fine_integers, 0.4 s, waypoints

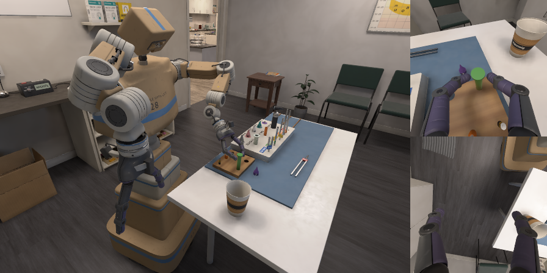R 418 -528 251, 0 0 -100, 0 100 0, 126, tips 0 -74 146, 0 74 147. L 514 -16 98, 72 -39 -58, -47 -88 0, 30, tips 0 24 146, 0 -23 147. Base. Camera 692 -802 634, -35 80 -49, 91 41 2
41772,-52759,25092,-9,-31395,-34,12610,0,-7439,14612,0,7364,14674,51395,-1603,9766,25282,-6344,13121,3037,0,2385,14598,0,-2312,14677,0,0,0

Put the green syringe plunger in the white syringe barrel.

41766,-52755,25099,-7,-31393,-25,12610,0,-7436,14613,0,7361,14675,51554,-1647,9610,25261,-6348,13137,2353,0,1885,14598,0,-1812,14677,0,-2,1
